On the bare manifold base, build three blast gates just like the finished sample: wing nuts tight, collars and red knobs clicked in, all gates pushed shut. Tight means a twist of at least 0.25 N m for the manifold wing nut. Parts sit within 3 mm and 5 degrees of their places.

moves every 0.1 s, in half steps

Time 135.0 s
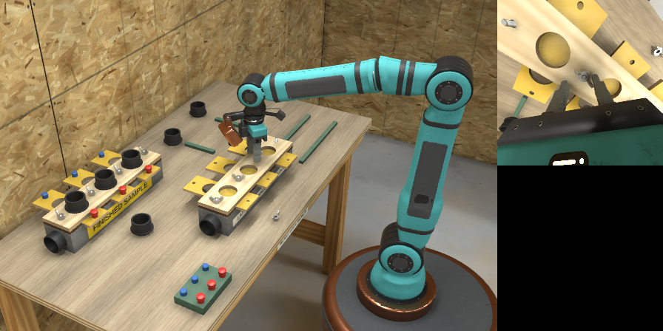C534 R501760653500600501536501407044

R465498542
R494498555
R533498555
R561498542
R572498514
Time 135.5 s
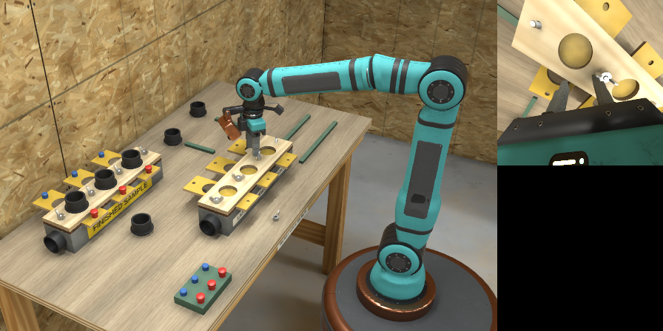C534 R503760662500600500535500406044

R565496486
R541498458
R512498445
R474498443
R444498456
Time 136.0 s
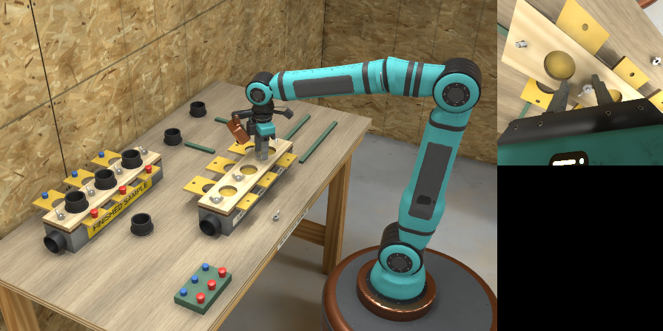C534 R507760654500600501535501406043

R431498485
R437498513
R463498542
R494498555
R531498554
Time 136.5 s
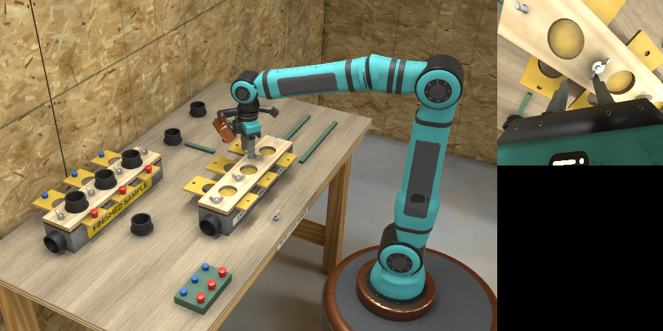C534 R498760659500600500536500407044

R560498544
R572496514
R567496487
R540498457
R511498442
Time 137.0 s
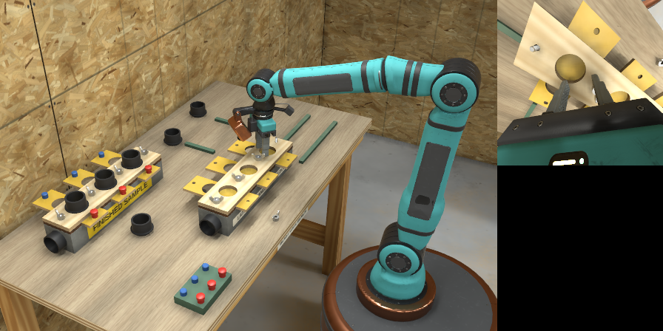C534 R509760659499600500535501406043

R472498443
R447498453
R449498470498498499500
hold
hold
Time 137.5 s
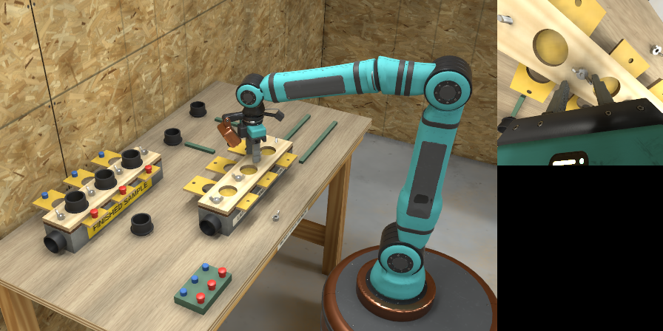C534 R502760651500600500536500407044

hold
hold
hold
R484498513
R470498529
R473500547
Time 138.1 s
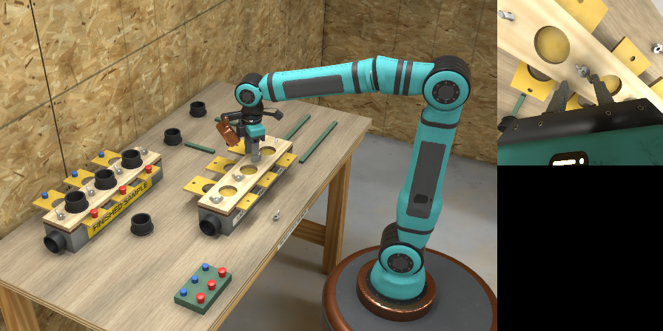C534 R500760653500600500536500407044

R492500559
R530498555
R561496543
R572496515
R567496487
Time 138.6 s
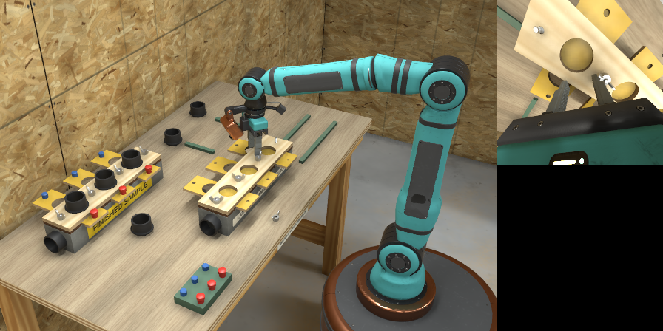C534 R505760662500600499536499407044

R540498457
R513498443
R478498445
R459498456
R470500471
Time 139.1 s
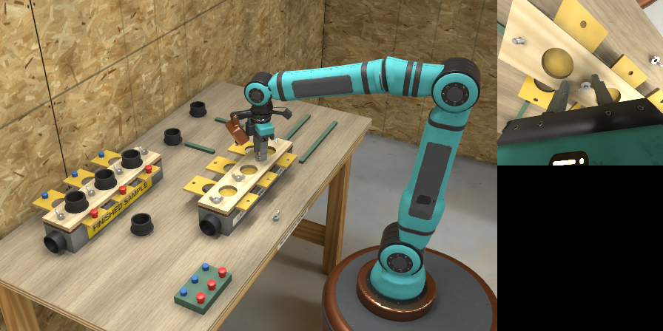C534 R507760654500600500536500407043

R496502481
R513502490500500500460
R512500496500500500460
R504500500500500500460
R503498499500500500476
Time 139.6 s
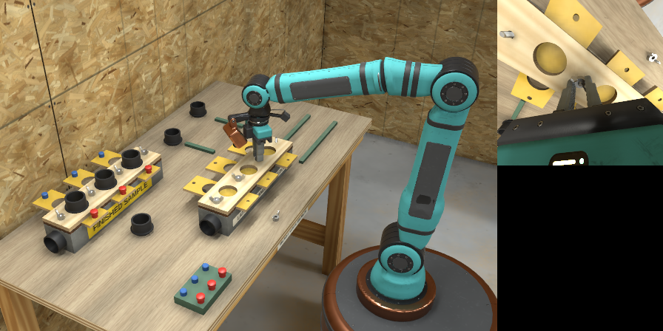C534 R506760651500600500536500407019

R503498499
hold
R503498499500518500500
R503498499500546500500
R503498499500578500500
R502498499500602500500
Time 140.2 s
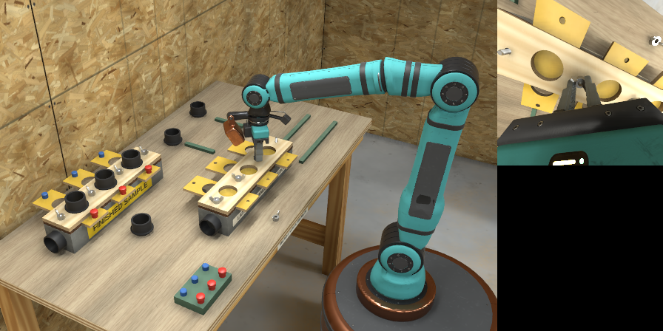C534 R506761651500600500509500400018

R502498498500592500500
R502498500500560500500
R502498500500528500500
hold
hold
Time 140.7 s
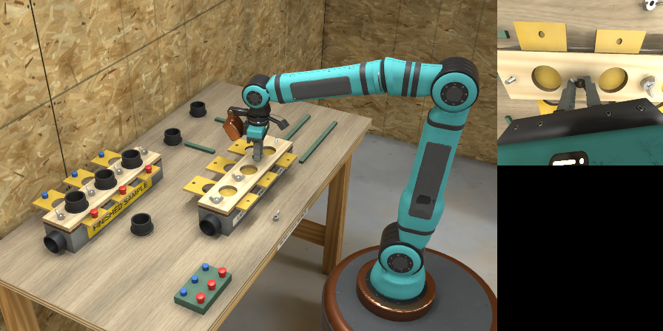C534 R506761651500600500476500403019

hold
R502498500500502500527
hold
hold
hold
R502496499
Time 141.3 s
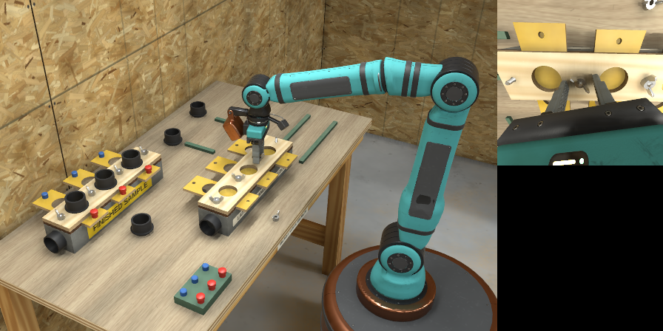C534 R506761651500600500475500403046

R502488499
R503474495500498500500
R506456484500488500500
R512442466500474500500
R518446438500452502500
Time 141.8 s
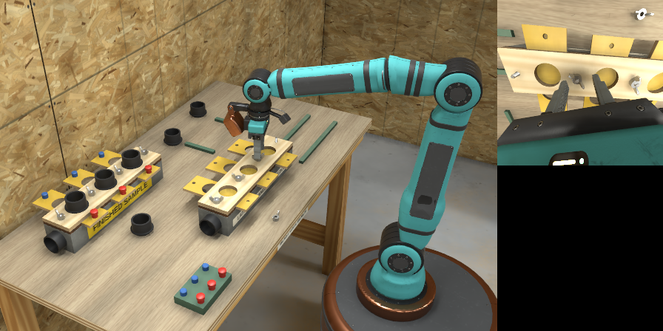C534 R507753648500600500483500401046

R527460411500430500500
R533482385500408500500
R539498367498394500490
R541522358498388500500
R540542359498390499500
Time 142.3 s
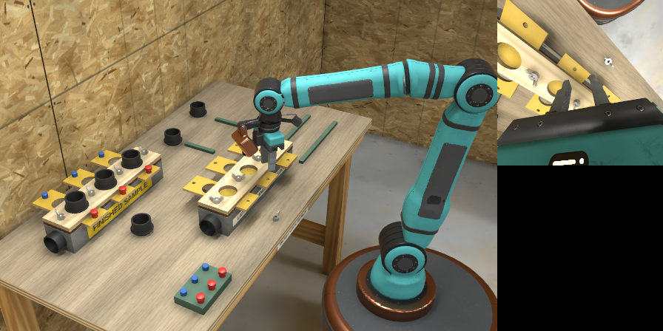C534 R514752623500600501550501413036

R535572375498402499500
R530592397497420501500
R521602430497444500500
R515598456497466500500
R506576478497482500500
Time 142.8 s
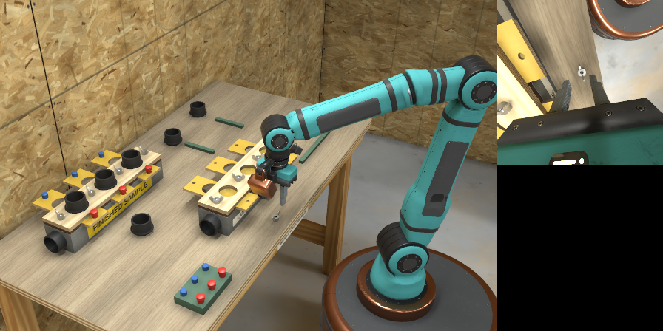C534 R519771605500600501585500447036

R503552491
R503526498498498501500
hold
hold
R502500499
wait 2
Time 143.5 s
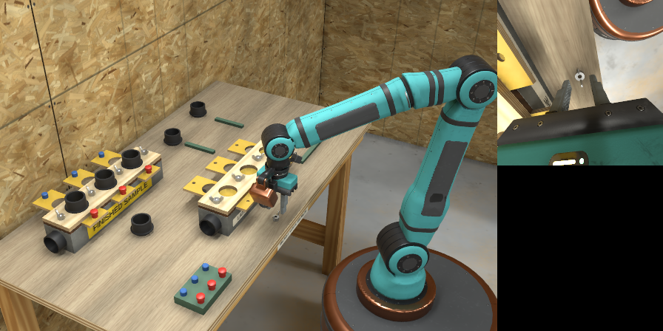C534 R519776605500600500585500448036

hold
R500514500
R500528500
R500540500
R502538499
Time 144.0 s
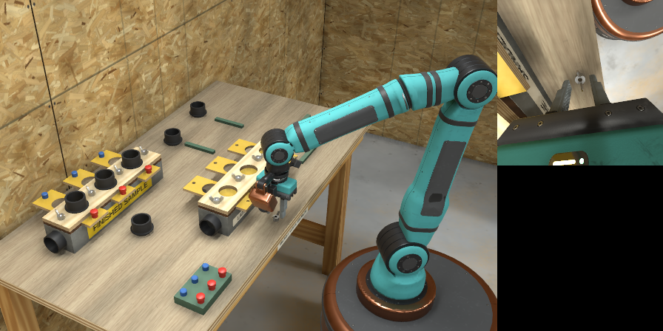C534 R519781605500600500585500448036

R502528499
R502518499
hold
hold
hold
R503498501500498500464
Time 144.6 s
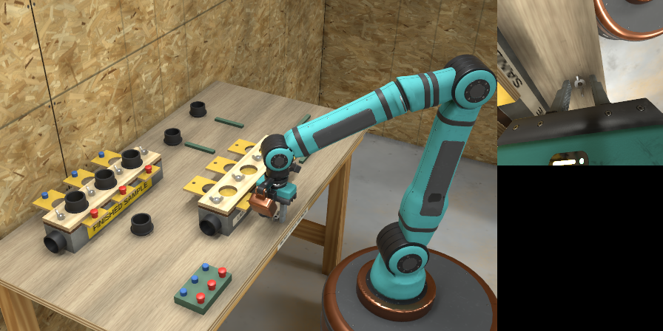C534 R519784605500600500585500448036

hold
hold
hold
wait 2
R502488499
R502474499
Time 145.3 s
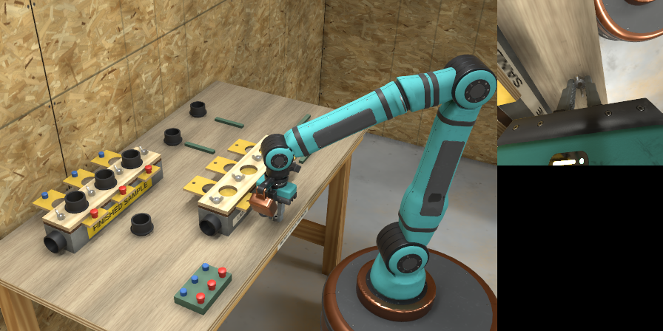C534 R519784605500600500586500449019

R501448502
R501424506500502500500
R503400524500506500500
R503388545500510500500
R505388570500514500500
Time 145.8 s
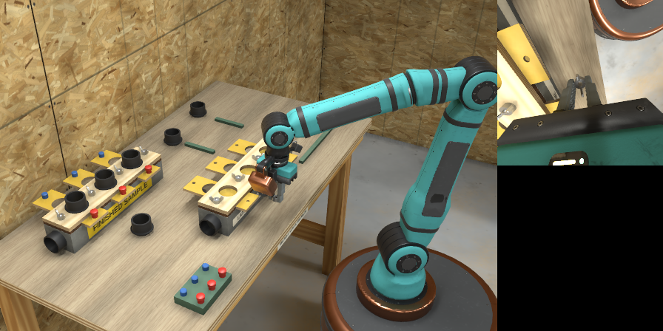C534 R519766609500600499584500446019

R506396591502518499500
R506414609502522499500
R506432623502526499500
R507454632503528500500
R507474639503530500500
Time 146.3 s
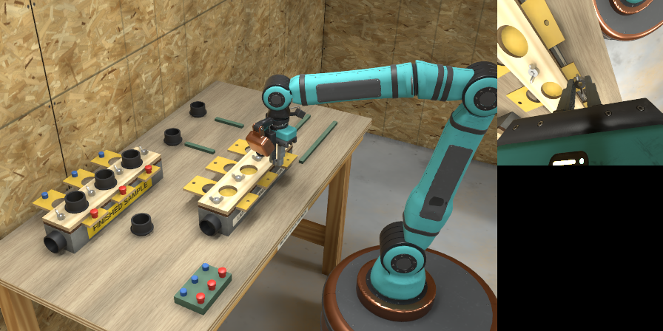C534 R520750633500600499573499432019

R509488642503530500500
R506496644501530499500
R507500644501530499500
R506502643503530500500
R509508634503528500500
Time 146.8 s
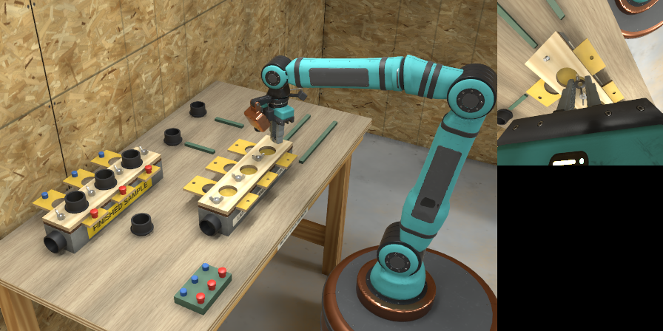C534 R521750663500600499557499418019

R507514621503524500500
R506522593503518499500
R504526563503512499500
R502520533503508499500
hold
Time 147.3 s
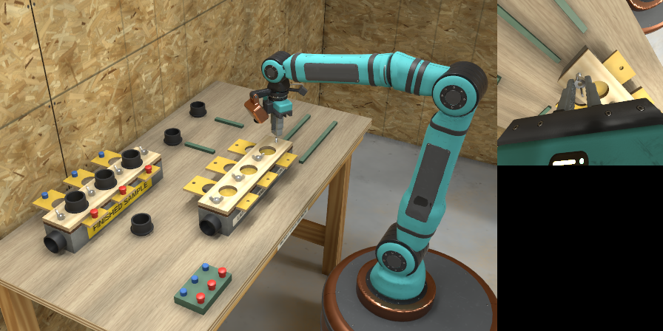C534 R521754679500600500547500412019

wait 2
R503498499
hold
R503502499
R501510498
R501518498
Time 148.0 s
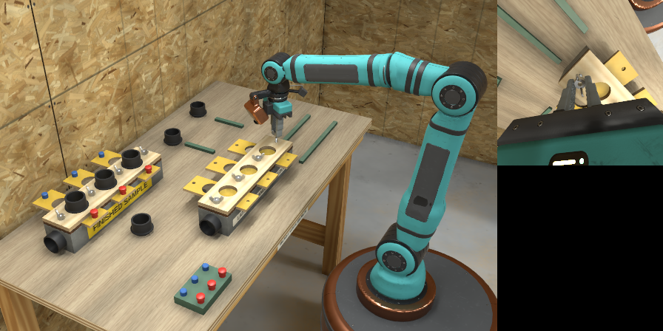C534 R521755679500600500547500412019

R501522498
R501520498
R501518498
R501516498
R503512499
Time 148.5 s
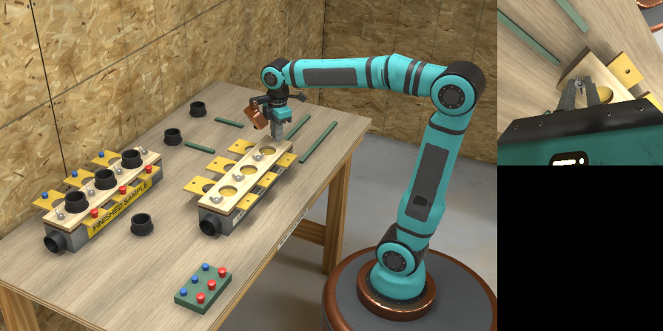C534 R521760679500600500547500412019

hold
R503502499
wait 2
R503502499500542500500
R503502499498578499525
R503502499498576499500
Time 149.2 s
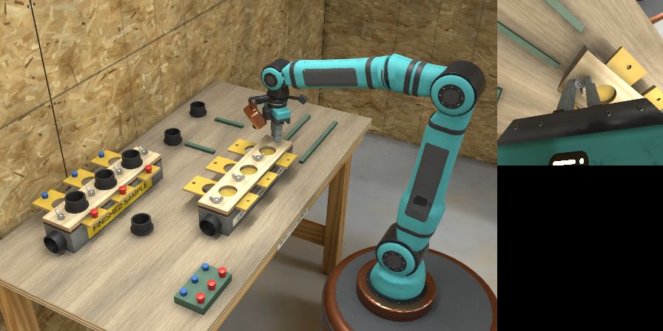C534 R521760679500600500530500405022

R503502499500546500500
hold
R498496500
R479496510
R462494522
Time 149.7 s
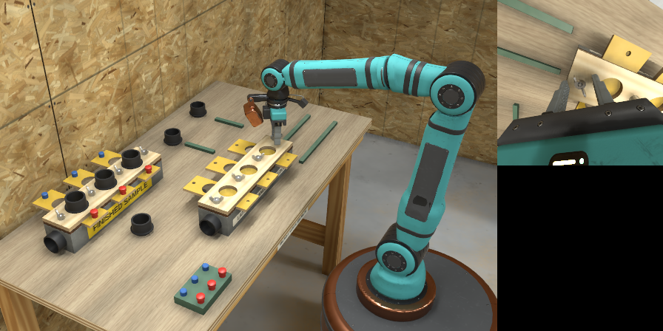C534 R521761679500600500510500401044

R460496542
R476496556
R520498556
R558498546
R577498514
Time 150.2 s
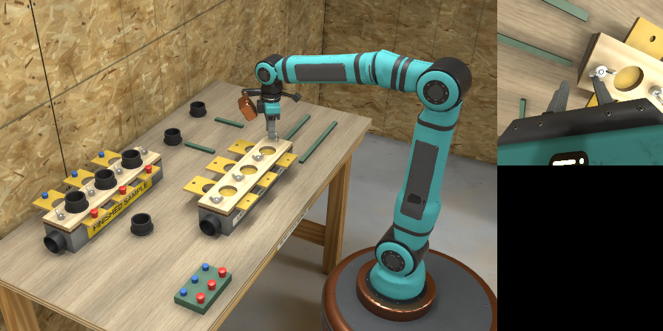C534 R518760689500600499510499400043

R573496477
R537496449
R500498442
R460498454
R434500471
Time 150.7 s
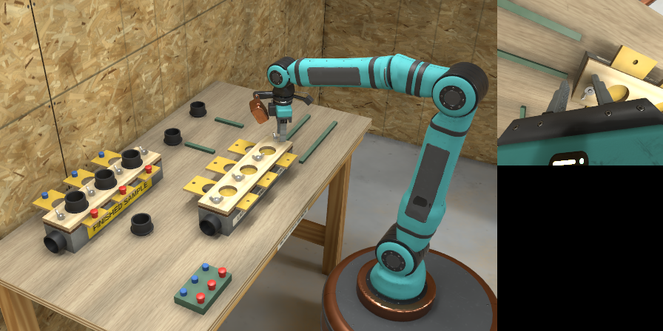C534 R525760682500600500510500401043

R429500503
R443500528
R475498548
R508496555
R546496545
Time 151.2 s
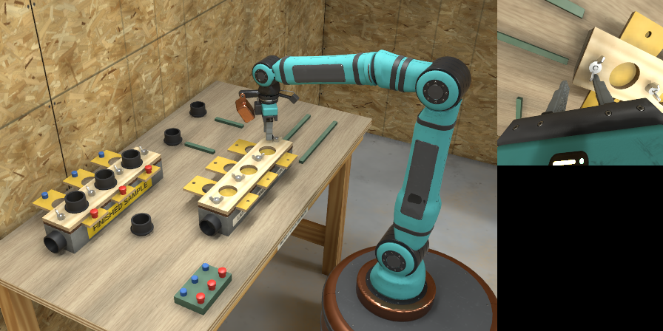C534 R515760687500600500510500401044

R570496527
R573496495
R560498468
R529498449
R496498441
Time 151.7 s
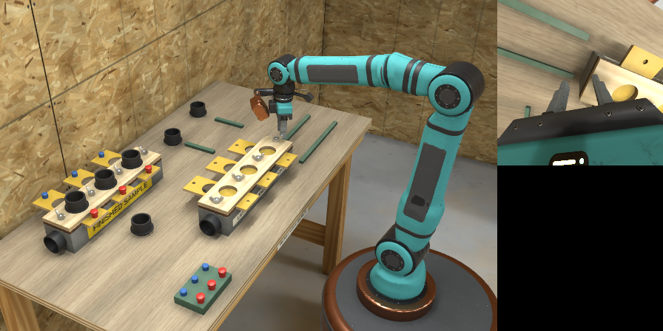C534 R527760686499600500510500401043

R461498452
R435498471
R429500503
R443500530
R475498550
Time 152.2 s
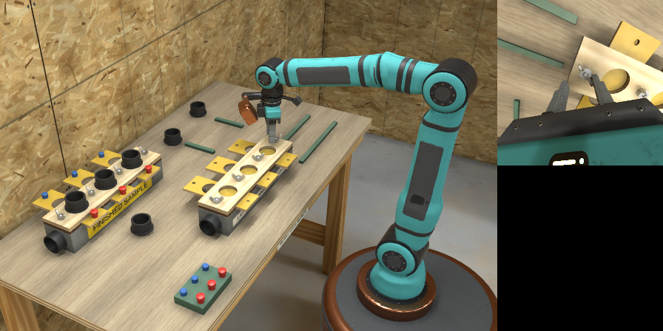C534 R516760682500600500511500401044

R508496555
R544496545
R570496527
R573498495
R560498468502498500500
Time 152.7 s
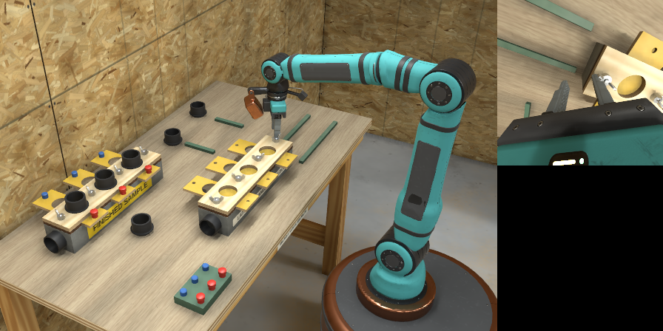C534 R523760690500600499510499401044

R529498449
R496498441
R461498454
R435498469
R443498484
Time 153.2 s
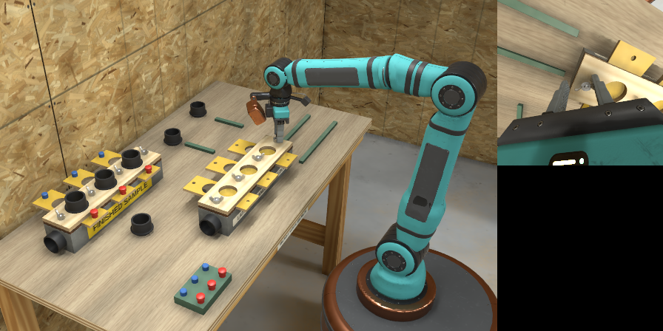C534 R522760681500600501511501401044

hold
R491498495
hold
hold
hold
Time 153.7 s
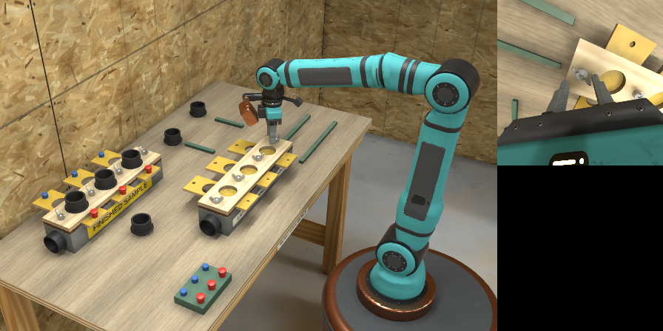C534 R517760680500600500511500401044

R488498519
R478498536
R484498555
R508498557
R543498545
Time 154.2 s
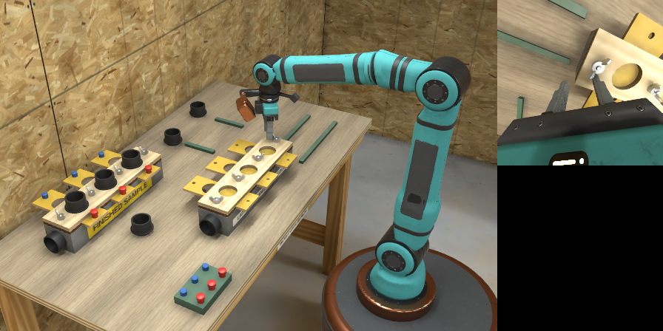C534 R516760688500600500511500401044

R570498526
R573496494
R560498468
R528498449
R498498441
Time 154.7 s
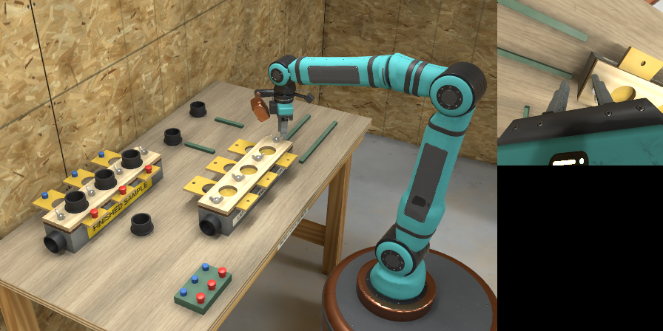C534 R527760685499600500511500401043

R465498452
R449498468
R464500480
R492502483
hold
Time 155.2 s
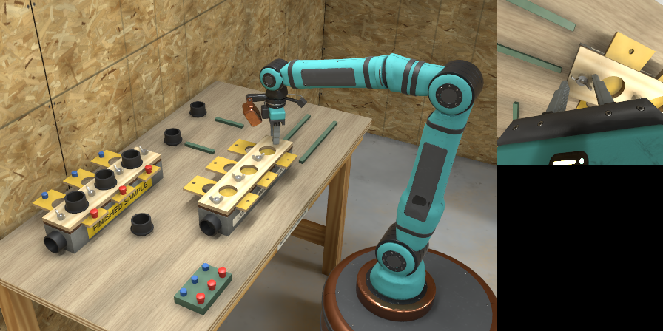C534 R521761679500600500511500401044

R511500491
hold
R502498498500500500460
R502498500500500500460
R502496500500500500460
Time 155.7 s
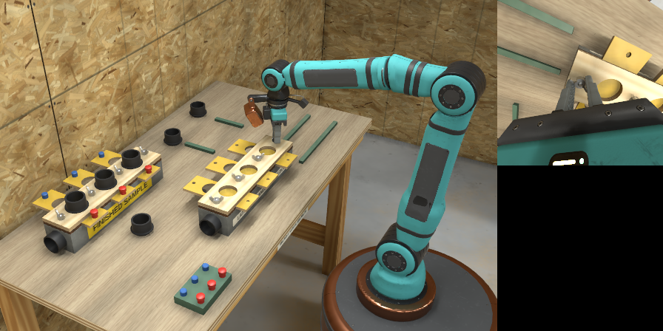C534 R522761679500600500511500401019

R502498500500500500478
R502498498500506500500
R502498498500532500500
R502498498500562500500
R502498498500592500500
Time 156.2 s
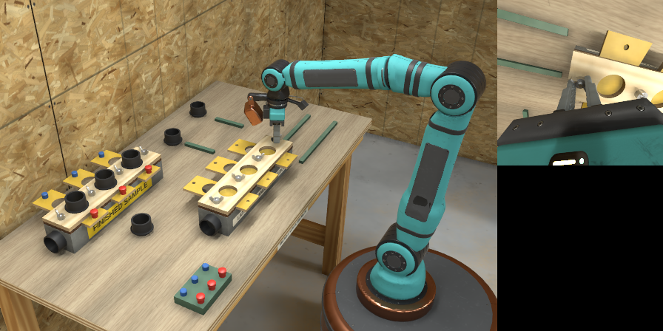C534 R522761679500600500490500401018

R502498498500602500500
R502498500500578500500
hold
hold
R502498499
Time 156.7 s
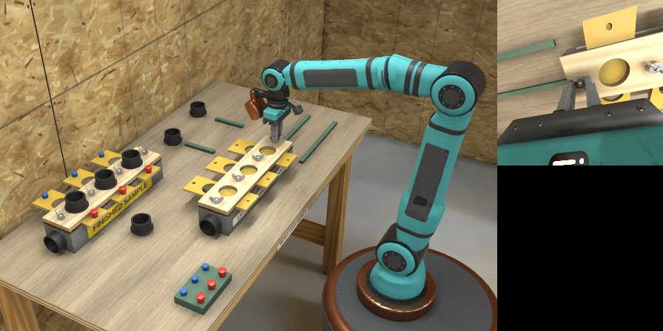C534 R521761679500600500451500413019

hold
hold
R502498499500502500527
hold
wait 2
R502492499
